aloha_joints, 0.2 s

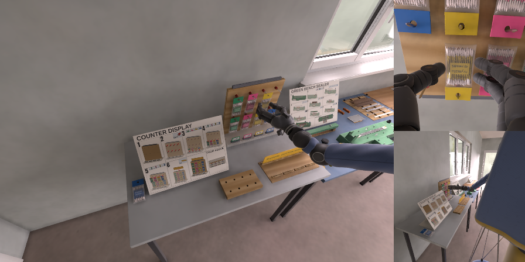R joints 70 70 -113 104 43 -14 -16, 881 -448 1013, 97 26 -2, -26 97 2, 51, tips 0 -37 177, 15 36 178, -15 37 177. Torso joints 777. Base. Camera 137 -16 1596, 71 -5 -70, -8 -100 -1
[1.214, 1.219, -1.967, 1.809, 0.753, -0.246, -0.272, 0.33, 0.000, -0.037, 0.177, 0.015, 0.036, 0.178, -0.015, 0.037, 0.177, 0.777, 0.000, 0.000, 0.000]

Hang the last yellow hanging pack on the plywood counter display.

[1.214, 1.219, -1.967, 1.809, 0.753, -0.246, -0.272, 0.33, 0.000, -0.038, 0.177, 0.015, 0.036, 0.178, -0.015, 0.038, 0.177, 0.777, 0.000, 0.000, 0.000]
